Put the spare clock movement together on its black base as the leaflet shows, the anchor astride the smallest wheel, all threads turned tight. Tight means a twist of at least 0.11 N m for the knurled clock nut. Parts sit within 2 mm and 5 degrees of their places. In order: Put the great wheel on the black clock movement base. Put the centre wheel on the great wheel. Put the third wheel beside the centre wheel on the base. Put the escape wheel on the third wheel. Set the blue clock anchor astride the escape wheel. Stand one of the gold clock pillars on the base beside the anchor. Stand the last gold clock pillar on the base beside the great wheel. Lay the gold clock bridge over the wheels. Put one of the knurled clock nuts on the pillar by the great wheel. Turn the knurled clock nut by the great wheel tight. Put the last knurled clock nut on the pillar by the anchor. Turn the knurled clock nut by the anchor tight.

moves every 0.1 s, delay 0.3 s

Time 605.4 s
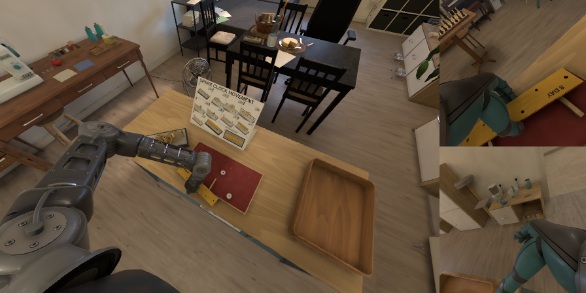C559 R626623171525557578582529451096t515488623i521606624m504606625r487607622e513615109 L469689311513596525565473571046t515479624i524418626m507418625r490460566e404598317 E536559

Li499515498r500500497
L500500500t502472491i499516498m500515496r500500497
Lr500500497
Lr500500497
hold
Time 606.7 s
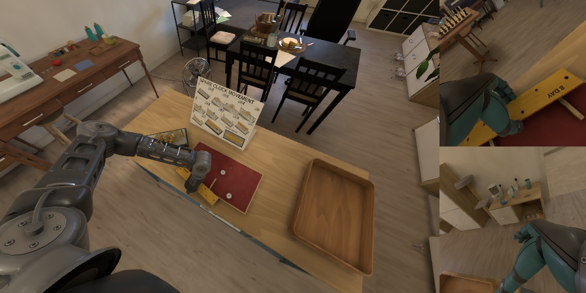C559 R626623171525557578582529451096t515488623i521606624m504606625r487607622e513615109 L469687311512596525562473574042t515477624i524420625m506420625r490458557e403597317 E536559

L498481503499479500500e490488499
L497482504499480500500e488491497
L497482505498480500500e487489497
L496483507498479500500
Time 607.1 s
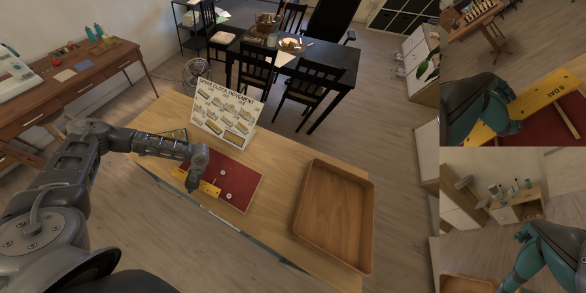C559 R626623171525557578582529451096t515488623i521606624m504606625r487607622e513615109 L469680312504597526539475588042t515477624i524420626m506420625r490457556e399593316 E536559

L495483508499479500500
L493485509499480500500
L492487510498480499500
L491488512498480499500
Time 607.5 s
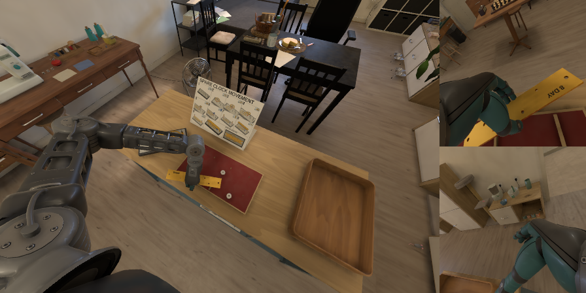C559 R626623171525557578582529451096t515488623i521606624m504606625r487607622e513615109 L467673313497597524512477597042t515477624i524420626m506420625r490457556e394589315 E536559

L491490513499479499500
L490492514499479500500
L490494514499480500500
L489496514499480499500
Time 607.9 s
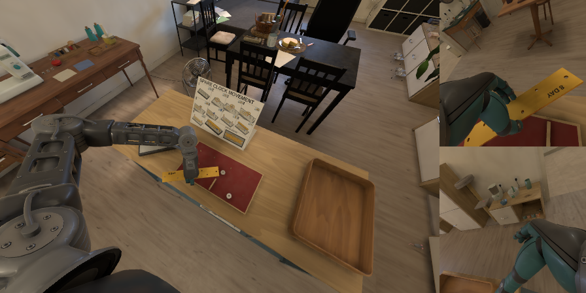C559 R626623171525557578582529451096t515488623i521606624m504606625r487607622e513615109 L464667317491598520484479596042t515477624i524420626m506420625r490457556e388585312 E536559

L489497514499480498500
L489498515499480499500
L489498515499480499500
L489499514499479499500
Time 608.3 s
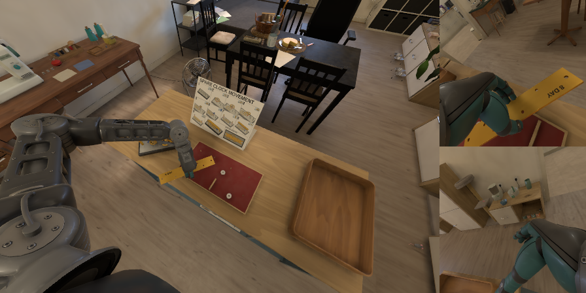C559 R626623171525557578582529451096t515488623i521606624m504606625r487607622e513615109 L460665323487598516456480588042t515477624i524420626m506420625r490457556e382581309 E536559

L488499515499479499500
L488499515499480499500
L489498515500480498500
L489498515500480498500
